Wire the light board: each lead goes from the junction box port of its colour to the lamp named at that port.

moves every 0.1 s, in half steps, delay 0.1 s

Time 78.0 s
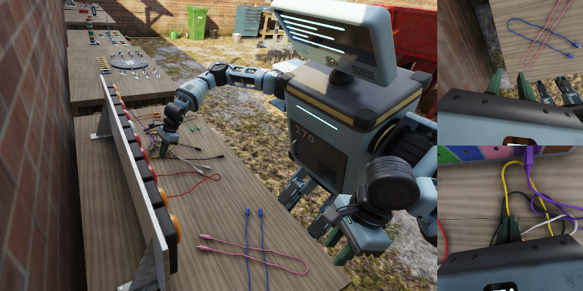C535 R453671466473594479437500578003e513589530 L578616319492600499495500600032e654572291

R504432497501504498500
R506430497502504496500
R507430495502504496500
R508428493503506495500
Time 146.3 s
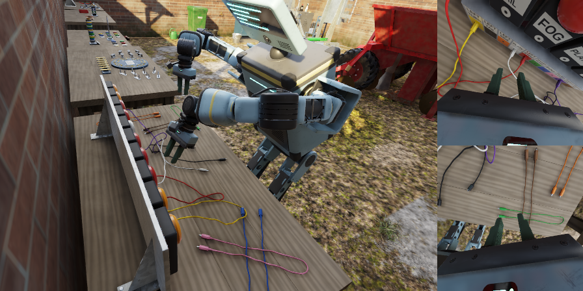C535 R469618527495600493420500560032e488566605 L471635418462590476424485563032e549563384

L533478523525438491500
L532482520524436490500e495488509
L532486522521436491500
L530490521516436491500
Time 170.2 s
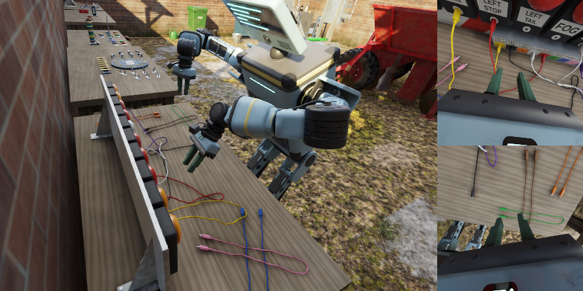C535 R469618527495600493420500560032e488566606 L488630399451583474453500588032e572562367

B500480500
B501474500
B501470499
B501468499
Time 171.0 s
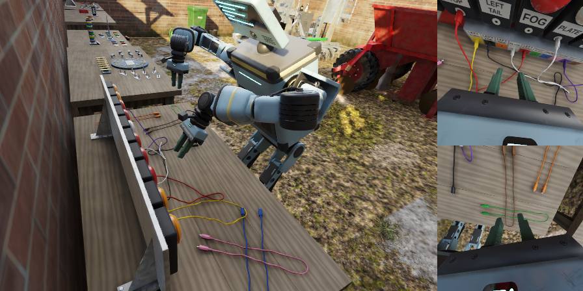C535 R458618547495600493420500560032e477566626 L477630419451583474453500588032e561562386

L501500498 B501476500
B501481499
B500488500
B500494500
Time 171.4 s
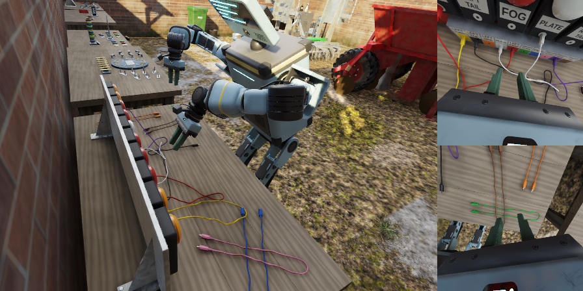C535 R452618557495600493420500560032e471566635 L471630429451583474453500588032e555562396

hold
hold
hold
hold
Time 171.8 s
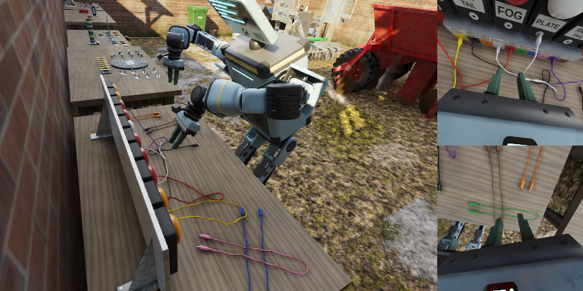C535 R452618558495600493420500560032e471566637 L470630430451583474453500588032e554562397

hold
hold
hold
L507494524507490499500
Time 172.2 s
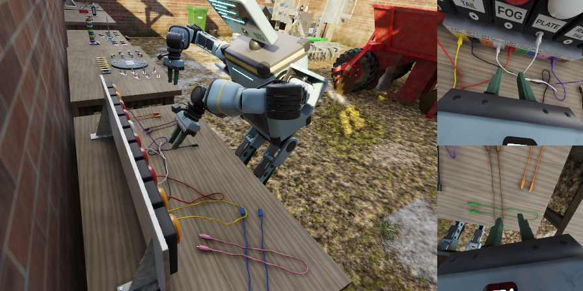C535 R452618558495600493420500560032e471566637 L470630430451583474453500588032e554562397

L515490549516478500500
L517488557523464499500
L517490552530452498500
L515492549533448497500
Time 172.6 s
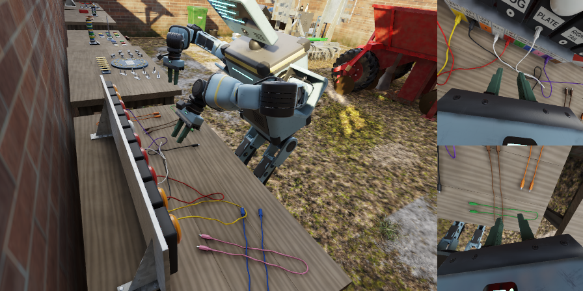C535 R452618558495600493420500560032e471566637 L473628440457587476435489576032e551562399

L513494543533444497500e476498514
L512496541531442496500e475498516
L511496538530442496500e479500514
L512500536526440494500
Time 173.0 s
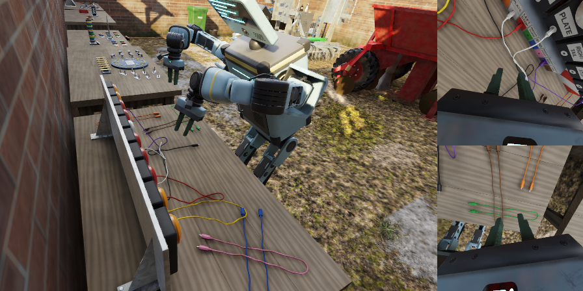C535 R452618558495600493420500560032e471566637 L476627450468593482410476537032e546562402

L511498535526438494500
L511500535524440493500
L510502533521440491500
L510502533519438490500
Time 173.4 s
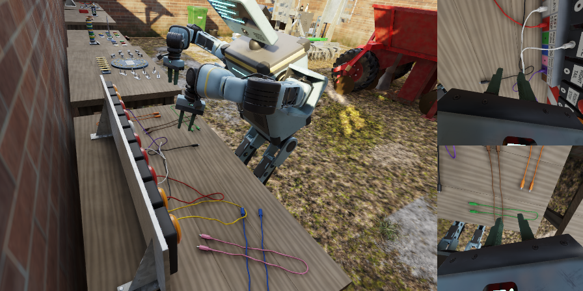C535 R452618558495600493420500560032e471566637 L479627458480597488403478488032e541563406

L510504533517436489500e480500516
L510504533517436489500e482496517
L510506533513436489500e483500516
L508508532511436488500
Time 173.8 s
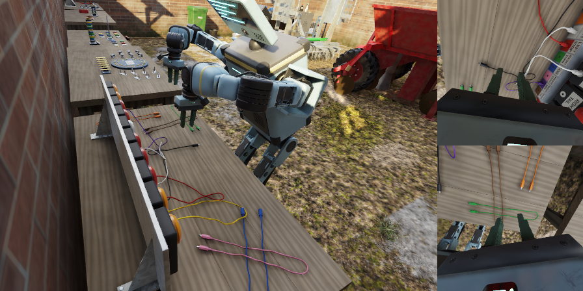C535 R452618558495600493420500560032e471566637 L481627465493600494420491441032e536564409

L510512533510436485500
L511512531509436484500
L511512531507438483500
L510518533503438481500
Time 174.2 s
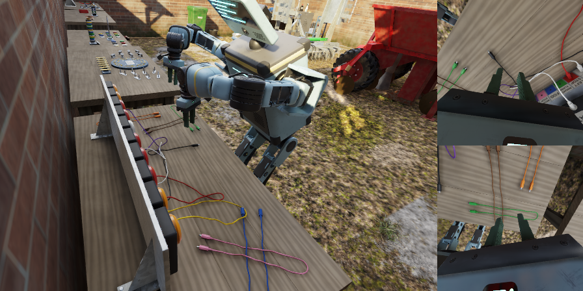C535 R452618558495600493420500560032e471566637 L483630472505600501457503410032e531566413

L512522533501436482500e479504523
L511526535499438481500
L512532533497440480500
L512544536497442480500
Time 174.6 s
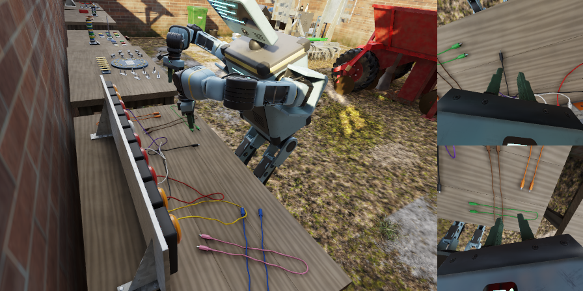C535 R452618558495600493420500560032e471566637 L486635480518598507504506400032e527568418

L512556536496448482500
L509560530496464486500
L507556524498482492500
L504534514499492497500
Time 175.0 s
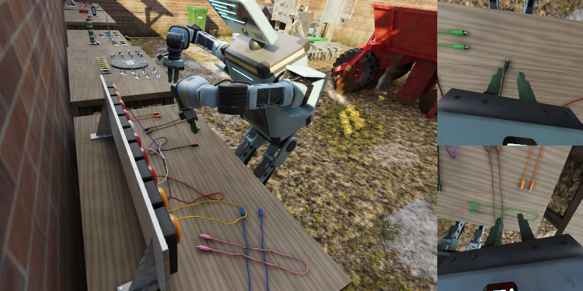C535 R452618558495600493420500560032e471566637 L488647487527596511537500407032e522574423

hold
hold
hold
L500500500
hold
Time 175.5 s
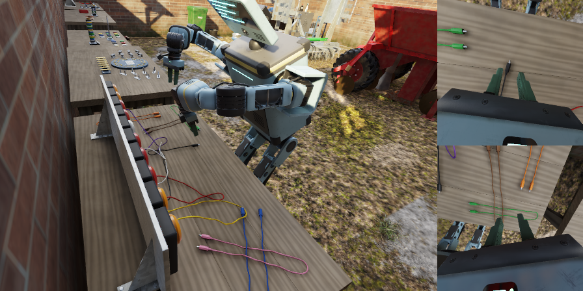C535 R452618558495600493420500560032e471566637 L488650488527596512539500408032e521577424

hold
L502522501505506482500
L503548499511510467500
L502562501513510464500
L500564500513508468500
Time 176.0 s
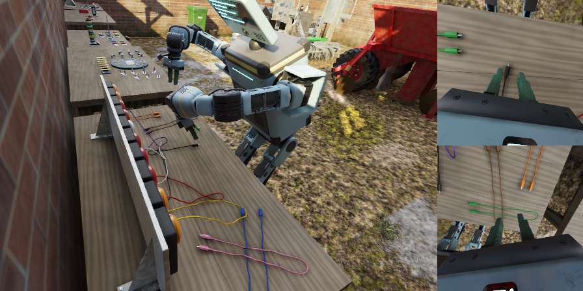C535 R452618558495600493420500560032e471566637 L488657488542589515535499406032e519584427

L502558501508506481500
L503548499
L501530498
L500516500
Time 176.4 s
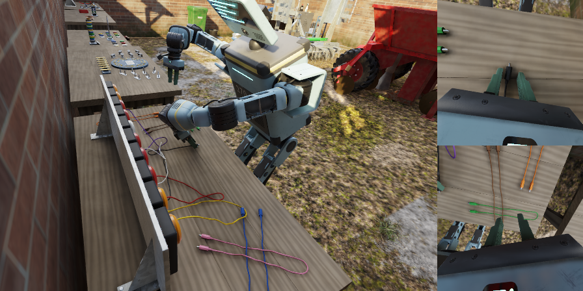C535 R452618558495600493420500560032e471566637 L489669488553583517531500405032e517596434

hold
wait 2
L499506502500500500468
hold
hold
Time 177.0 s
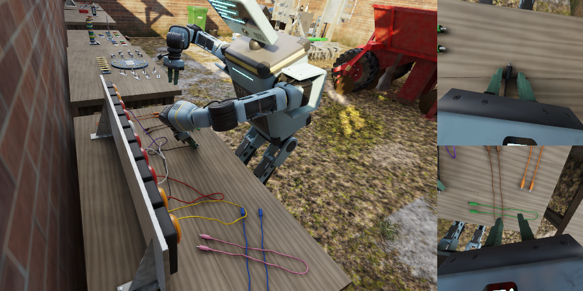C535 R452618558495600493420500560032e471566637 L489669488554583517531500405032e517597434

hold
hold
hold
L501500498
L499472493
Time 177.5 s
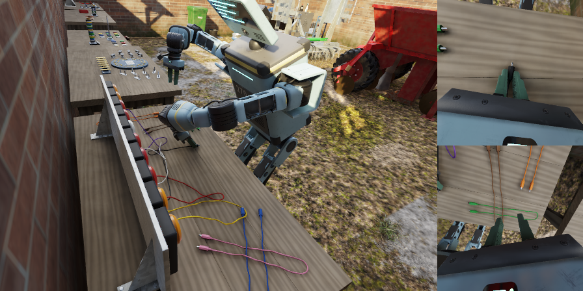C535 R452618558495600493420500560032e471566637 L488669488554583517531500405012e516597435

L497436485501502503500
L496412470504512509500
L493408458510524515500
L493416451514534521500e524440456
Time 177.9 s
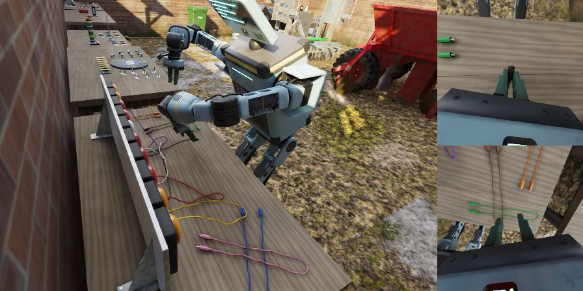C535 R452618558495600493420500560032e471566637 L488654483550585516525504403012e518589429

L492432448514544524500
L492444448515550526500
L493454446515552526500
L493464446511554526500
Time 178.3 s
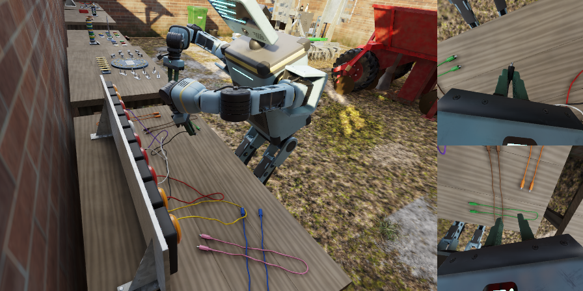C535 R452618558495600493420500560032e471566637 L486640472538592511488517402012e524578419

L492470448509556525500
L493474451507558524500
L494478449505558525500
L492482448503560524500
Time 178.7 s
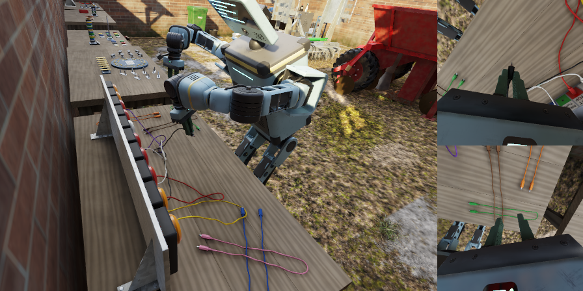C535 R452618558495600493420500560032e471566637 L485633460522597504445516418012e532574411

L492486448499560522500
L491488450498560521500e535486473
L491488450496560520500
L492490448492560519500
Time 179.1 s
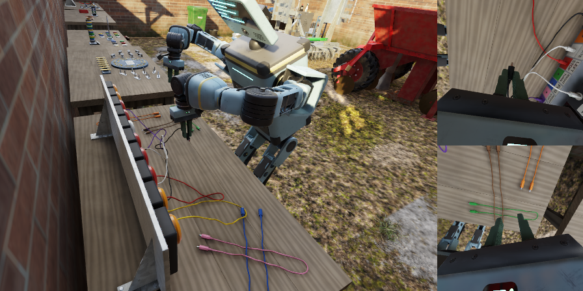C535 R452618558495600493420500560032e471566637 L483630449505600497413503452012e540571404

L490494447489560517500
L488496446487560516500
L488498446484562517500
L488498446483560516500
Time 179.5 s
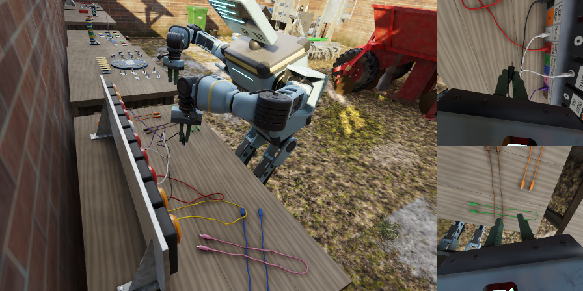C535 R452618558495600493420500560032e471566637 L480629437489599489401488496012e549571399

L488500446479558514500
L487504443477558513500e539498482
L486506442475558512500
L484506441474556511500
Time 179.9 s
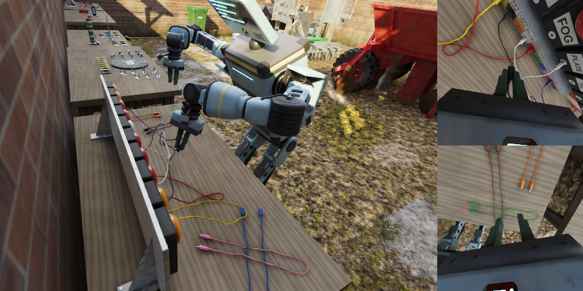C535 R452618558495600493420500560032e471566637 L477629424472594482411482542012e558572394

L483512439470554509500
L477514433468552508500
L472518430469548506500
L467524426472540505500
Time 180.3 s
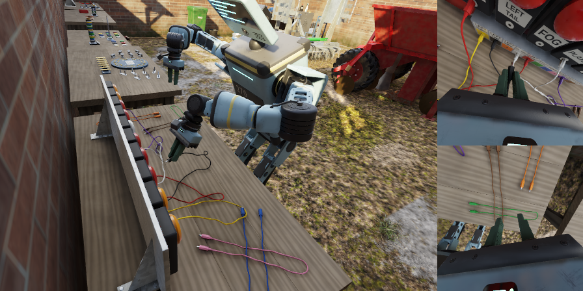C535 R452618558495600493420500560032e471566637 L473632410458587476437491577012e565574391

L463528425479530505500
L463528437489516503500
L467526455
L481516476
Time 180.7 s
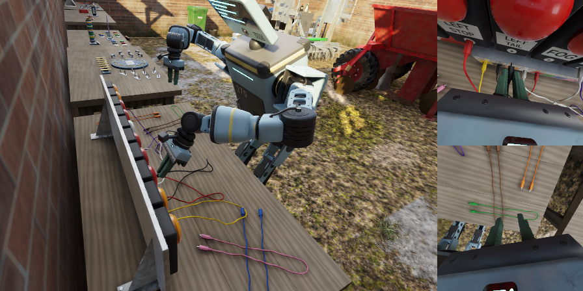C535 R452618558495600493420500560032e471566637 L465638395451583474453500588012e566578390

hold
hold
hold
hold
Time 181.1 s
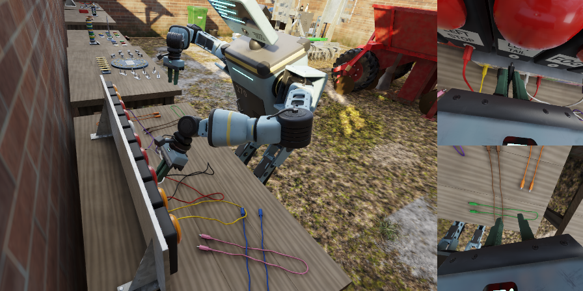C535 R452618558495600493420500560032e471566637 L463639393450583474453499588012e565579391

hold
L490500497498500499500
L483500493e486492506
L483502493
L486500492
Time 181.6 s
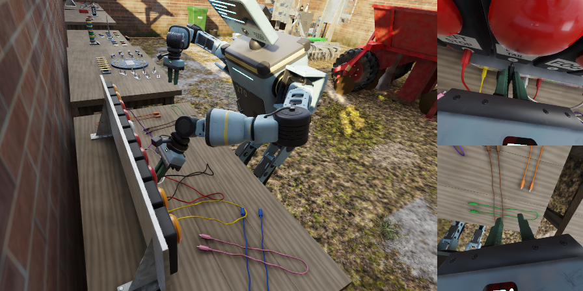C535 R452618558495600493420500560032e471566637 L461639392451583473453500588012e563578391

L489502492
L489500492
L485500490
L481502490
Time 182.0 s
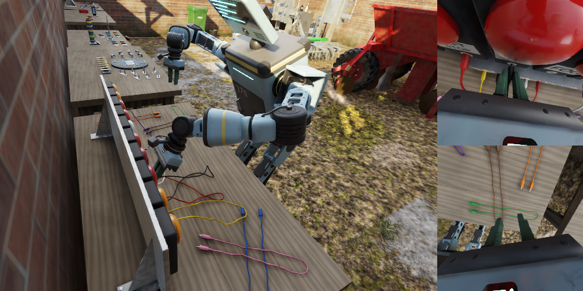C535 R452618558494600493420500560032e471566637 L459639391451583474453500588012e561578392

L481502490
hold
hold
hold
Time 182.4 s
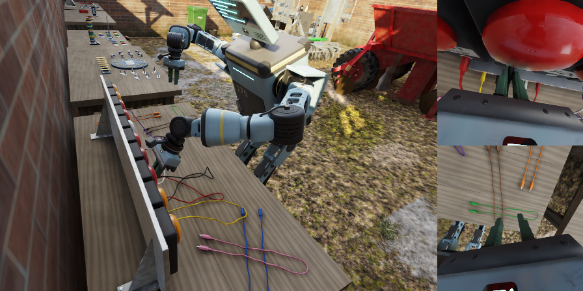C535 R452618558494600493420500560032e471566637 L458639391452584474453500588012e559578393

hold
L481500490
L475500487
L474500486
L477500488
L488500493
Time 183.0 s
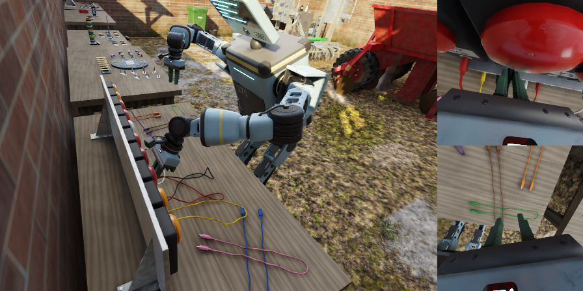C535 R452618559494600493420500560032e471566637 L458639391453585474452501588012e558578393

L500500500
L502498501
hold
L499498502
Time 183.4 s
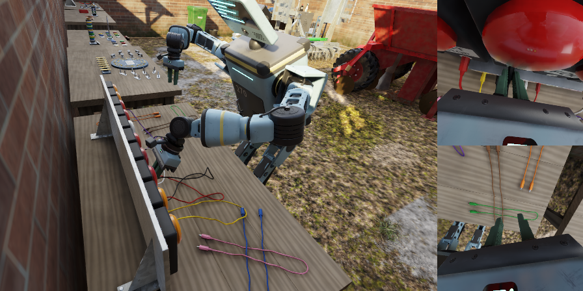C535 R451618558495600493420500560032e471566637 L458639391451583473453500588012e560578392

hold
L499498502500502500520
hold
hold
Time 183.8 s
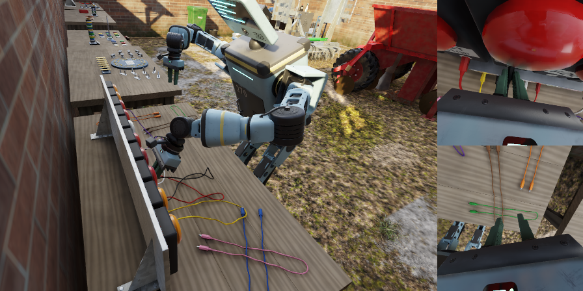C535 R452618558495600493420500560032e471566637 L458639391451583474453500588019e560578392

hold
L504498500
L520478506
L538454514
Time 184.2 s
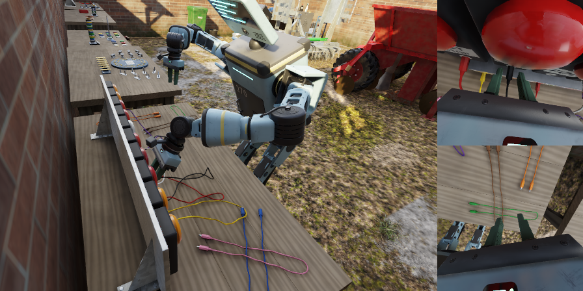C535 R452618558495600493420500560032e471566637 L459639391451583474453500588032e560578392

L560438514
L581436510502500496500
L594446498504500493500
L601460489506500489500
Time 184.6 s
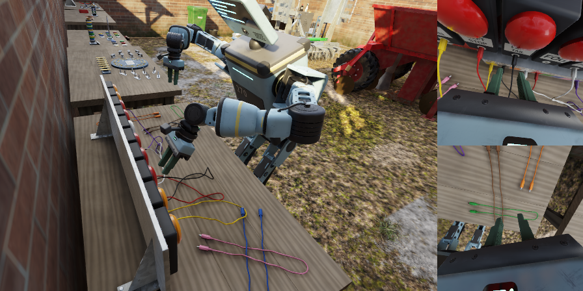C535 R452618558495600493420500560032e471566637 L471627394452584474453500588032e573573389

L607478478508498486500e591490492
L609494470509498484500
L607510462509500482500
L602524457509500482500
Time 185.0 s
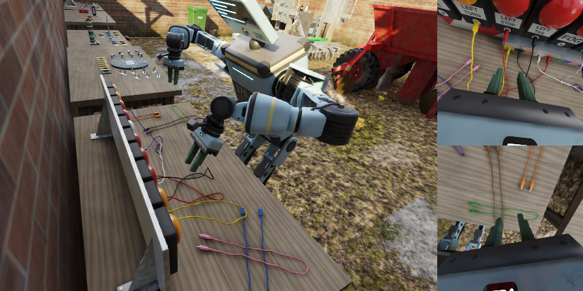C535 R452618558495600493420500560032e471566637 L494621389459589478453500588032e593572387

L599536456509500482500
L594546455509500482500
L584554459508500486500
L575562463505500487500
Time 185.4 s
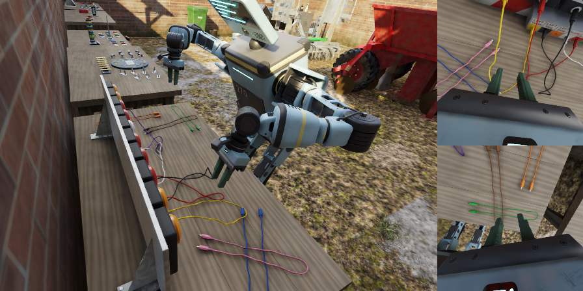C535 R452618558495600493420500560032e471566637 L516628380471594485453500588032e610577389

L558558472503500490500
L539548482
L518528492
L505510498
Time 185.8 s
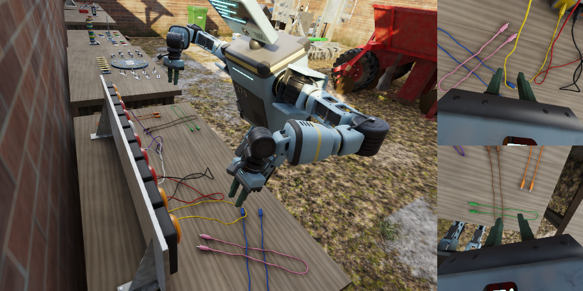C535 R452618558495600493420500560032e471566637 L529641374477597488453500588032e618581391

hold
L500500500
hold
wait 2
L499526497500488500488
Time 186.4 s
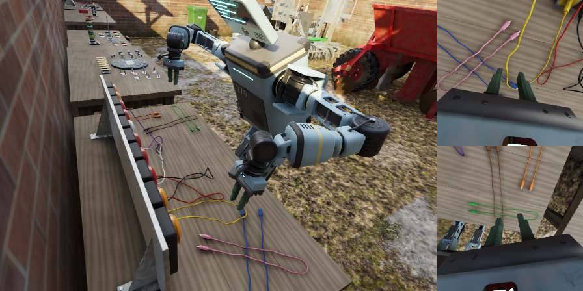C535 R452618558495600493420500560032e471566637 L530642373477597487453500588032e619581391

L500556496501476498500
L501572494502470501500
L501576494501470503500
L500574496500480500500
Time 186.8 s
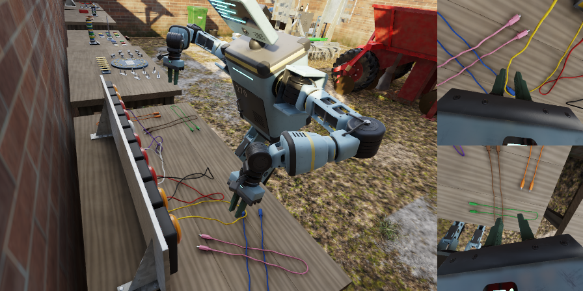C535 R452618558495600493420500560032e471566637 L530655372480597484438500578020e616582390

L500566500500492500500
L500554500
L500538500e482502495
L500520500
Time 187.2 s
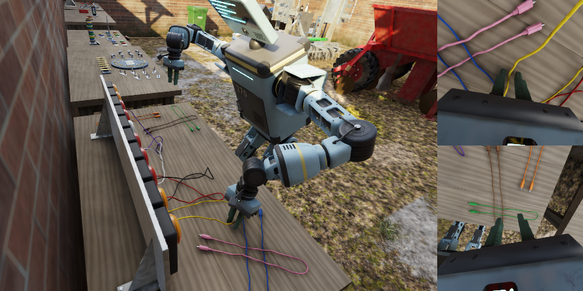C535 R452618558495600493420500560032e471566637 L530668372481597483433500574020e612585389

hold
hold
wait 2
L500500500500500500480
hold
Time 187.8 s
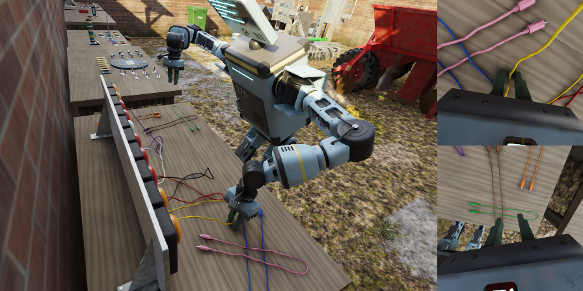C535 R452618558495600493420500560032e471566637 L530670372481597483433500574020e611584389

hold
hold
hold
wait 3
L498480504
